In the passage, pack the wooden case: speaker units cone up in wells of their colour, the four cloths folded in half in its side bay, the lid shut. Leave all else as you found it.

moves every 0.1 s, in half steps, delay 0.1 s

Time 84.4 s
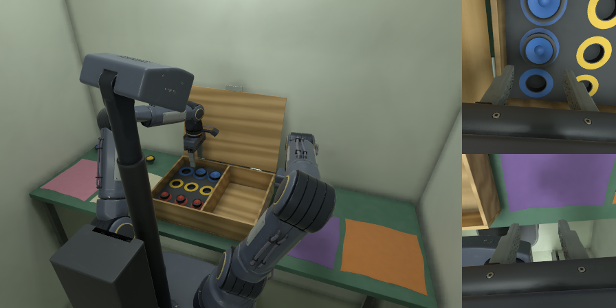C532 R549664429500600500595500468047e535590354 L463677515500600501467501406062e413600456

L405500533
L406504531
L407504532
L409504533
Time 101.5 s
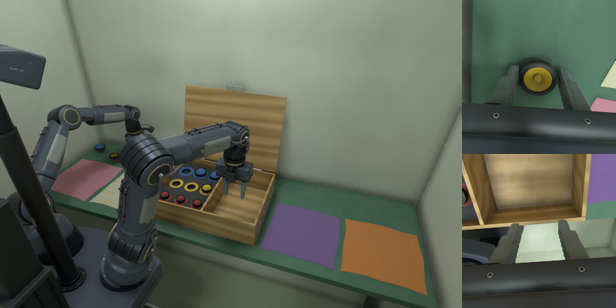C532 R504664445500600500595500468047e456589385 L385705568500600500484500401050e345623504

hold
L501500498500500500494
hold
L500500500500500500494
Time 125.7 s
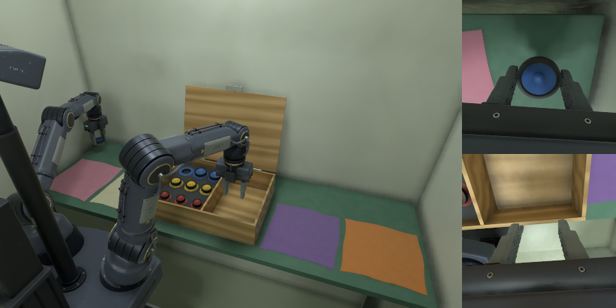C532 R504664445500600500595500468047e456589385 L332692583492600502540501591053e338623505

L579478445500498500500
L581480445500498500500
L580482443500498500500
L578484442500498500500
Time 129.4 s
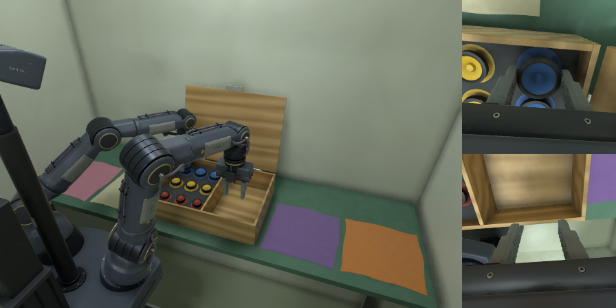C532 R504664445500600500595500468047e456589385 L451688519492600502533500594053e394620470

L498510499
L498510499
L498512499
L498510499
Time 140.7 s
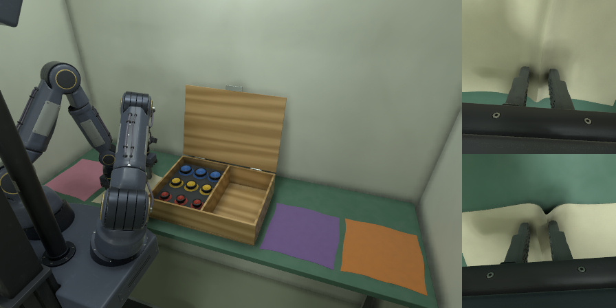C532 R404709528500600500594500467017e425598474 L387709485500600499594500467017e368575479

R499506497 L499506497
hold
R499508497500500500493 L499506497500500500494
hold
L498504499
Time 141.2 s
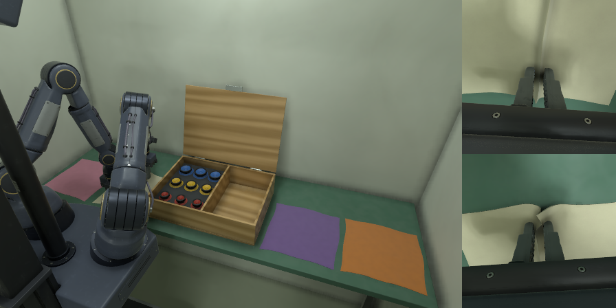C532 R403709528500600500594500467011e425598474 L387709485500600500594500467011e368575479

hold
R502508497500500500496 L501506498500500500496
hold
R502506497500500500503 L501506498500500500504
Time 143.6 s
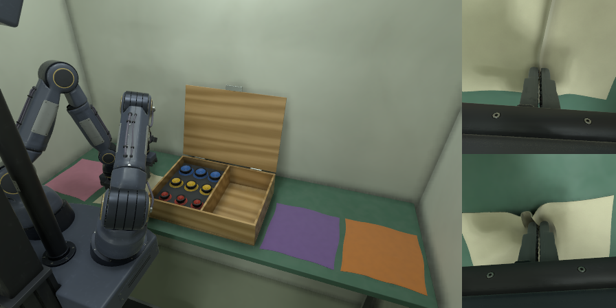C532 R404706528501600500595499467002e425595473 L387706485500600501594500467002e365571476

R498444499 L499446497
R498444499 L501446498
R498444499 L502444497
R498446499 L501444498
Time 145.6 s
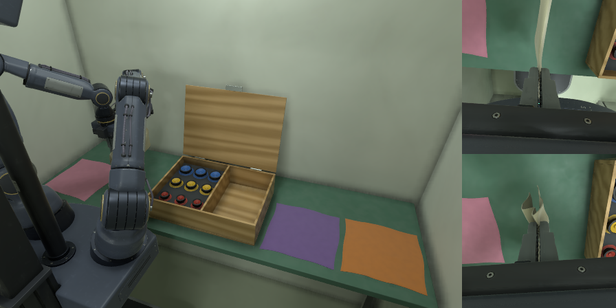C532 R405652535500600500595499468002e428581462 L390652492500600500594500467002e330557457

hold
hold
hold
hold
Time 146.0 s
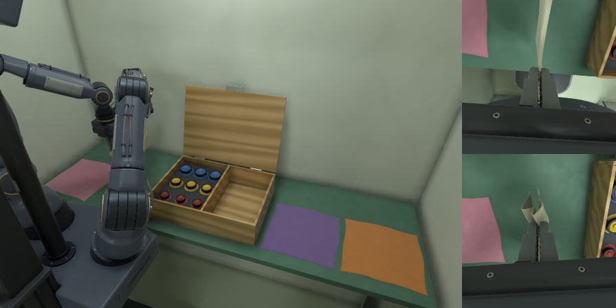C532 R405652535501600500595499468002e428580462 L390652492500600500594500467002e330557457

hold
R501502498
hold
hold
hold
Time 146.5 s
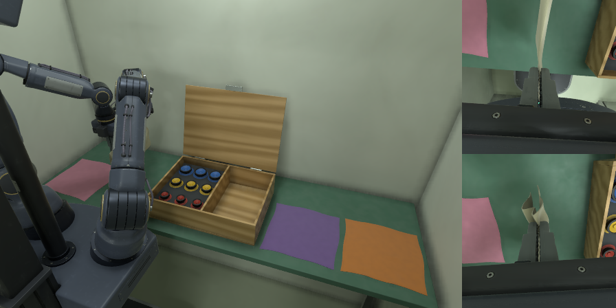C532 R405652535501600500595499468002e428581462 L390652493500600500594500467002e331557457

hold
B500498500
B500491500
B500481500
B500471500
B500463500
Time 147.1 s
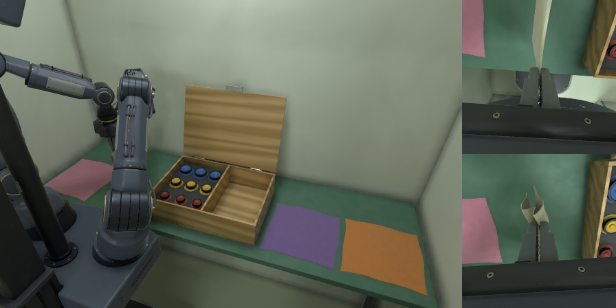C532 R409652534501600499595499468002e432581461 L393652491500600500594500467002e334557455

B500455500
B500448500
B500440500
B500436500
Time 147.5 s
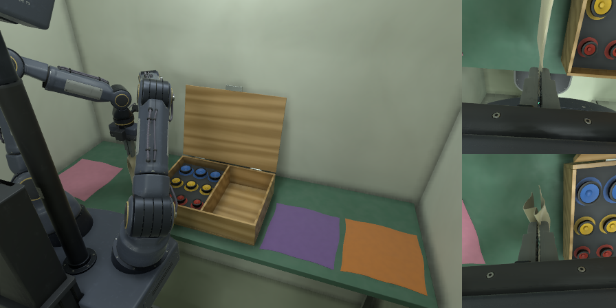C532 R426652528501600499595499468002e449581454 L411652485500600500594500467002e352557449

R498502499 B500432500
B500431499
B500431500
B500431500
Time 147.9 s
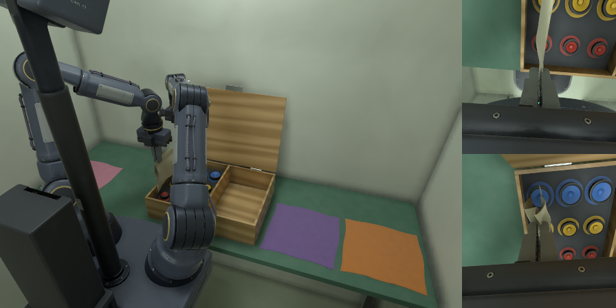C532 R454652518501600500595499467002e476581445 L438652476500600500594500467002e379557440

B500434500
B500438500
B500443500
B500449499
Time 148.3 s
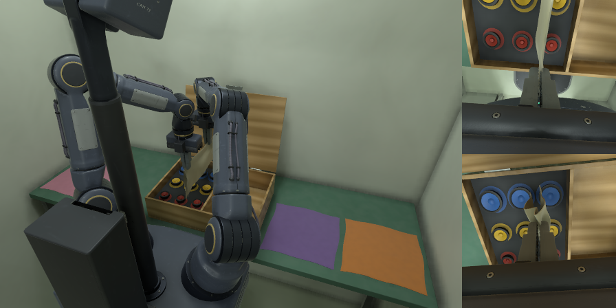C532 R481652509500600500595499468002e503581436 L465652466500600500594500467002e406557430

B501457500
B501466500
B500475500
B499484500
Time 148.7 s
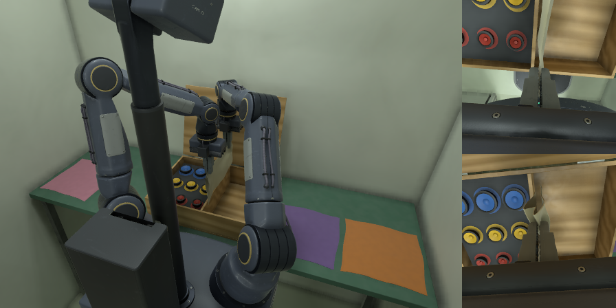C532 R500652503500600500595500467002e523581429 L485652460500600500594500467002e426557424

hold
hold
hold
hold
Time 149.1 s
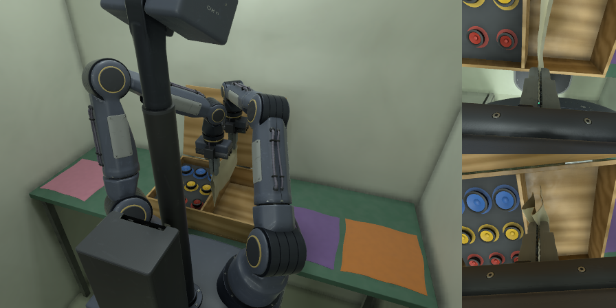C532 R502652501500600500595499467002e525581428 L487652458500600500594500467002e427557423

hold
hold
hold
hold
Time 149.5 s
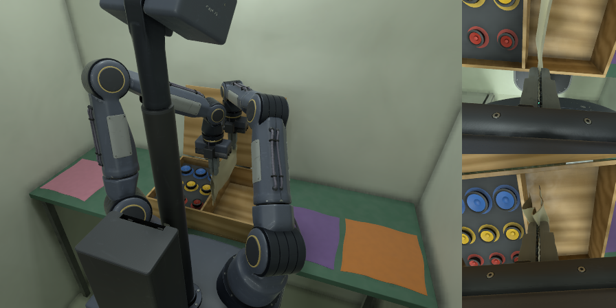C532 R502652501501600500595499467002e525581428 L487652459500600500594500467002e427557423

hold
hold
hold
hold
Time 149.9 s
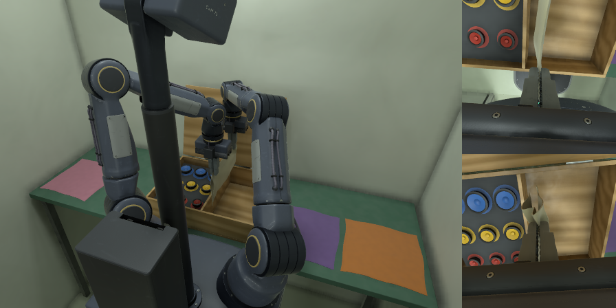C532 R502652501501600500595499467002e525581428 L487652459500600500594500467002e427557423

hold
hold
hold
hold
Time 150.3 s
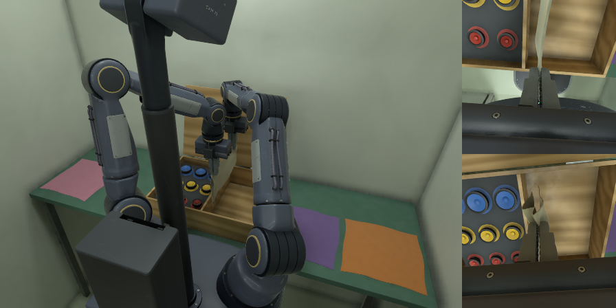C532 R502652501501600500595499467002e525581428 L487652459500600500594500467002e427557423

hold
hold
hold
hold
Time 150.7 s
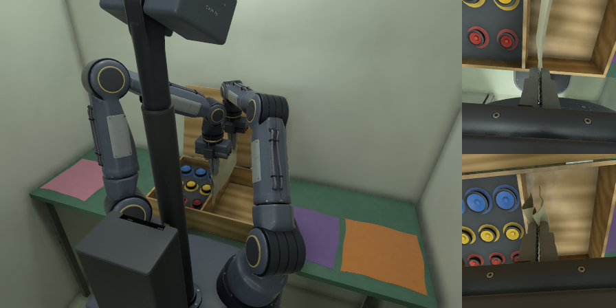C532 R502652501501600500595499467002e525581428 L487652459500600500594500467002e427557423

hold
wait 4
R498508499 L498508499
R498516499 L498518499
R497526501 L496526500
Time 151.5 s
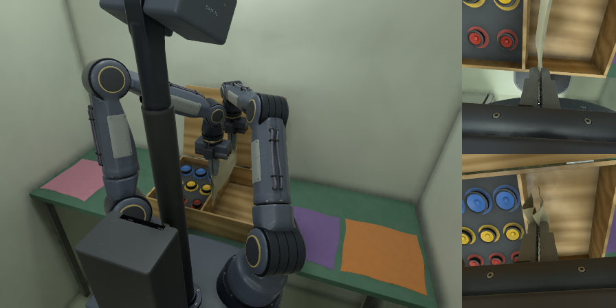C532 R502653501501600500595499467002e525581428 L487653459500600500594500467002e427557423

R497532501502500501500 L496530500
R496534500 L496534500
R496532500 L496534500
R496532500 L496534500
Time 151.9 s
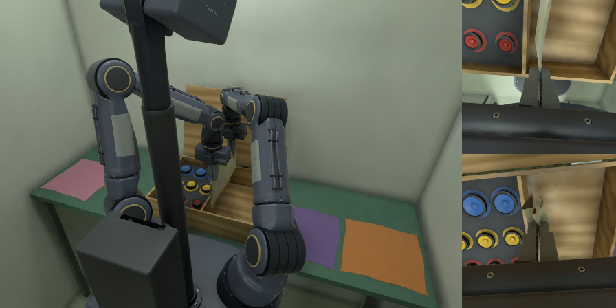C532 R501660502500600500595500467002e524582429 L486659459500600500594500467002e430558425

R496532500 L496534500
R497534501 L496534500
R496534502 L496534500
R494534501 L496534500
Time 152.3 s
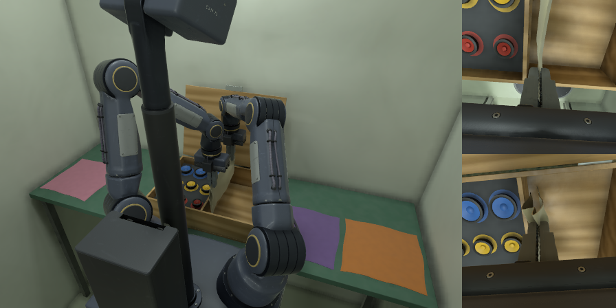C532 R500667502500600500595500467002e524584431 L485666459500600500594500467002e433559427

R496534500 L496534500
R498532499 L497532498
R498532499 L498532499
R501532498501500503500 L504534498501500503500
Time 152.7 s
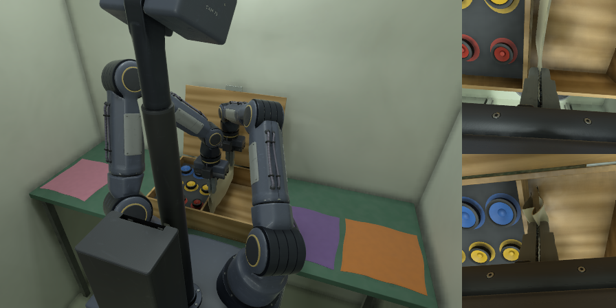C532 R500674503500600500595500467002e523587434 L484674460500600500594500467002e437560431

R507532497502500504500 L508534495501500506500
R513528494503500507500 L514530492501500506500
R517526492503500507500 L517526492503500507500
R521526492503500507500 L520526491503500507500
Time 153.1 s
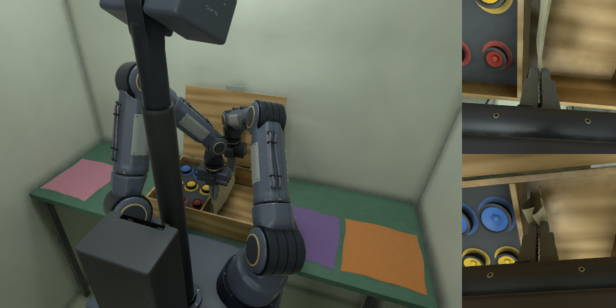C532 R502680502497600501594503467002e525588434 L486680459497600501594504467002e443562434

R520526491503500507500 L520526491503500507500
R520526491502500508500 L520526491503500507500
R520526491502500508500 L520526491503500507500
R521526492504500509500 L521526492503500507500
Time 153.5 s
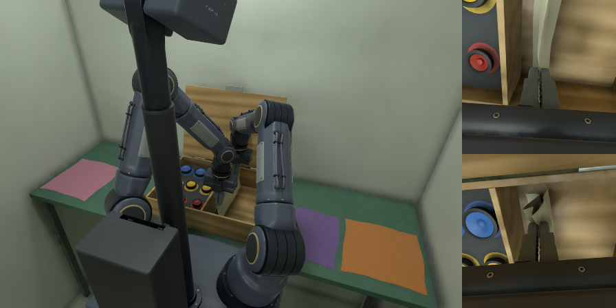C532 R506686500491600503594509467002e530588434 L491685457491600503594509467002e453564435

R521524492505500508500 L521524492504500509500
R522522490504500509500 L523524489504500509500
R523520489504500509500 L523522489504500509500
R525520490504500512500 L523522489503500511500
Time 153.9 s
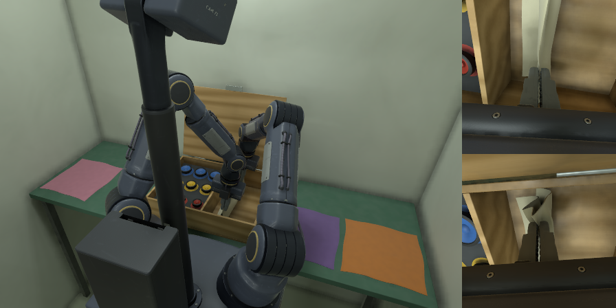C532 R511691499485599505593516467002e537589434 L496691456485599505593516467002e463568434

R524520491504500512500 L525520490504500512500
R525520490503500511500 L525520490505500510500
R525518490504500509500 L526520488504500509500
R525516490505500510500 L526518488504500509500
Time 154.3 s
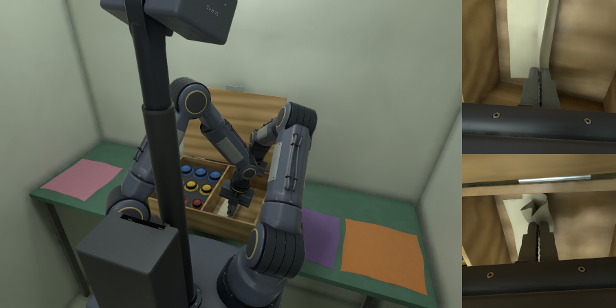C532 R516695497477597507592524468002e545590433 L501695454477597508592524468002e474572432

R528516489505500510500 L526516488504500509500
R526514488504500509500 L525512490504500509500
R522510490502500508500 L522512490502500508500
R517508492503500507500 L517510492503500507500
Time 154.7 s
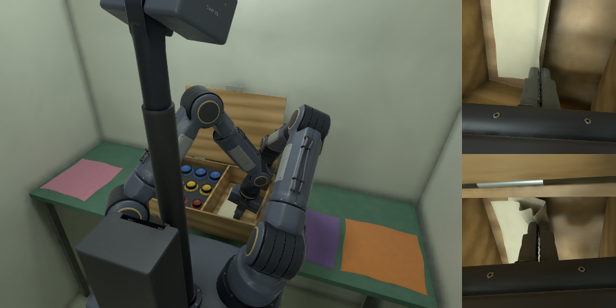C532 R522698495470595510589532469002e555592431 L507698452470595510589532469002e484578429

R513506494 L511508493502500504500
L508504495501500503500
L501502498
hold
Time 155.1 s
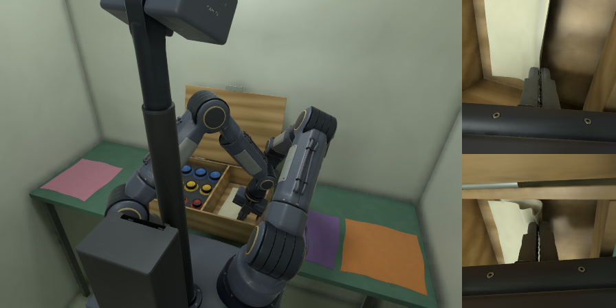C532 R524699494468594511589534469002e557592430 L509699451467594511589534469002e486580428

hold
R498502499500500500518 L498500499500500500518
hold
hold
hold
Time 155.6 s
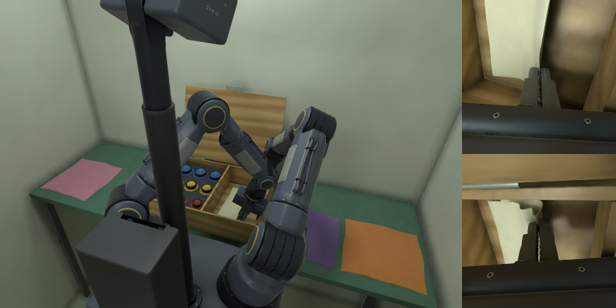C532 R524699494468594511589534469002e557593430 L509699451467594511589534469003e486580428

hold
hold
hold
hold
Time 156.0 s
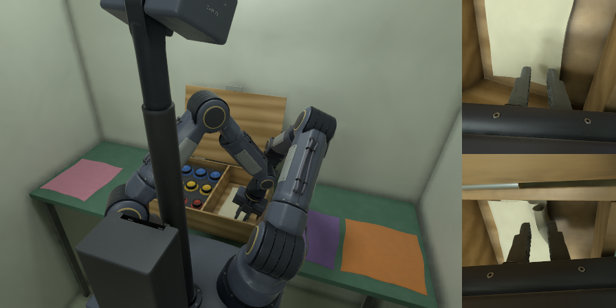C532 R524699494468594511589534469020e557593430 L509699451467594511589534469020e486580428

hold
hold
R505486496 L504486498499500497500
R510468495 L508470495500500496500
R513452494498500496500 L512452491500500493500
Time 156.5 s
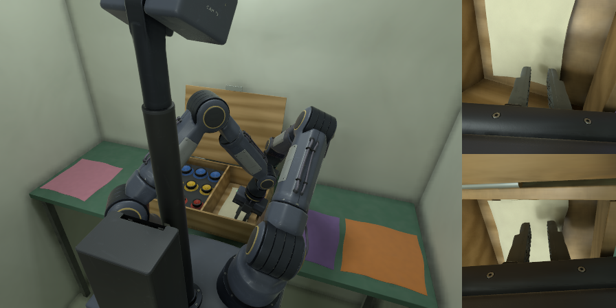C532 R525698494468594511589534469020e558592430 L510698451468594511589534469020e485579428

R513442494498498492500 L514442492498500492500
R508436495497498489500 L508438495496500491500
R499434497496500488500 L501436498496500488500
R486438503493500484500 L486438503495500485500
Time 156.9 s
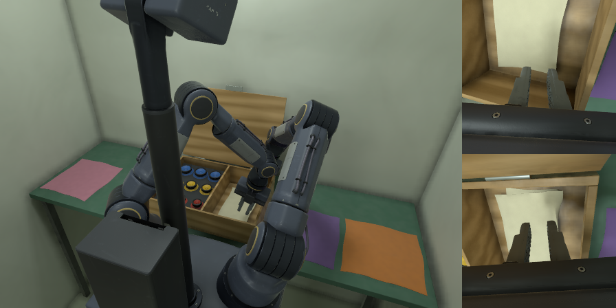C532 R527686493473596510591529469020e556585425 L512686450474596510591528469020e477572427

R477438507493500481530 L477438507493500481530
R469440509492500479500 L469442509494500480500
R469442509492500479500 L469444509494500480500
R469448509494500480500 L470448507493500481500
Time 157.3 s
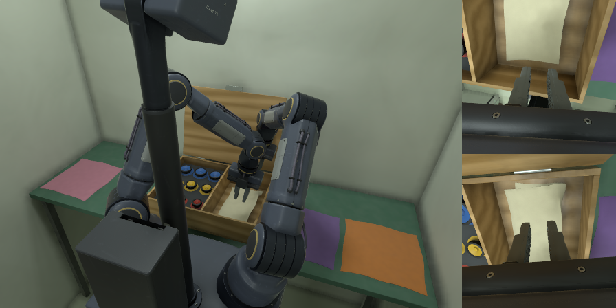C532 R522671495487599504594514468020e543578424 L507671452488599505594513468033e456562427

R471454508496500483500 L474452508493500484500
R478464505496500488500 L478464505496500488500
R486474503496500491500 L486474503497500493500
R493486500 L492488502498500496500
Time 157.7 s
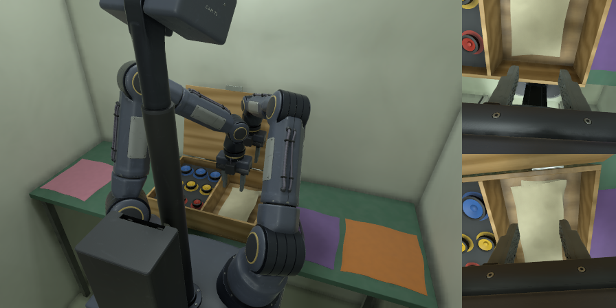C532 R517662497497600501595503468050e536578424 L503662453499600501594502467050e445559427

hold
hold
hold
hold
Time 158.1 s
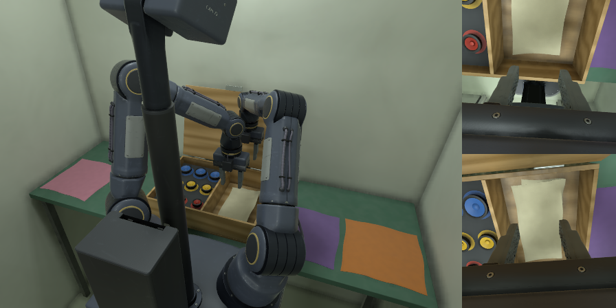C532 R517660497499600500595501467050e535578424 L502661454500600500594500467050e442559426

hold
B500504500
B500512500
B500521500
L496500500 B500529500
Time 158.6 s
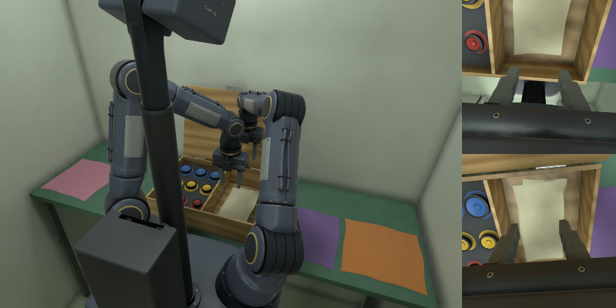C532 R514660498499600500595501468050e530578426 L499661455500600500594500467050e438559428

B500536500
B500543500
B500551500
B500556500
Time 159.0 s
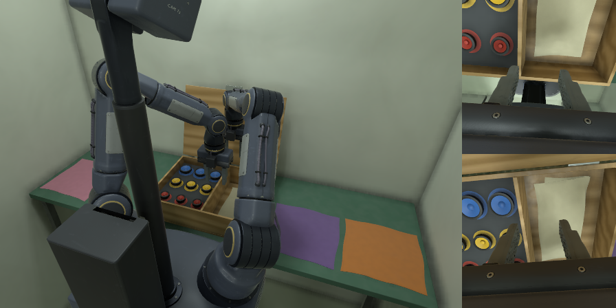C532 R501660502499600500595501468050e519578430 L486660459500600500594500467050e426559432

B501561500
B501566500
B500568500
B500573500
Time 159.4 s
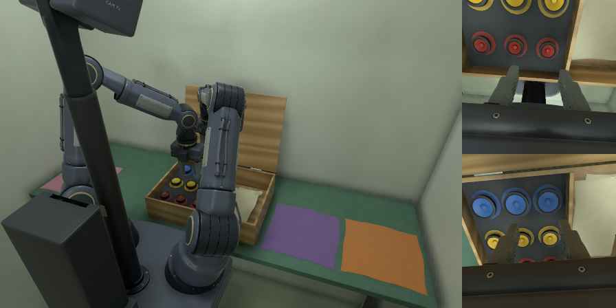C532 R477660511499600500595501468050e495578439 L462661468500600500595500467050e402559441

B500573500
B500571500
B500569500
B501569500
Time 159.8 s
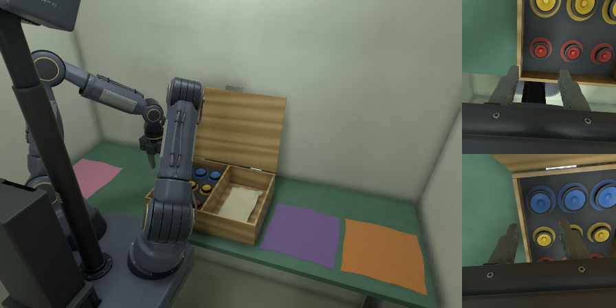C532 R444660523499600500595501468050e459578451 L429661480500600500594500467050e366559453

B501567500
B500563500
B500557500
B500552500
